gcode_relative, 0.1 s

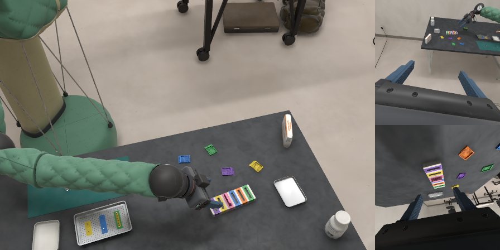R 1014 -402 110, 46 47 -75, -72 69 0, 75. L 733 314 323, 54 -64 -54, -81 -58 -13, 110. Camera 1169 -923 1135, -25 56 -79, 91 41 0

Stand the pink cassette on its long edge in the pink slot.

T1 G91 G1 X-2.0 Y-3.3 Z3.0
T2 G91 G1 X0.3 Y-0.3 Z-0.1
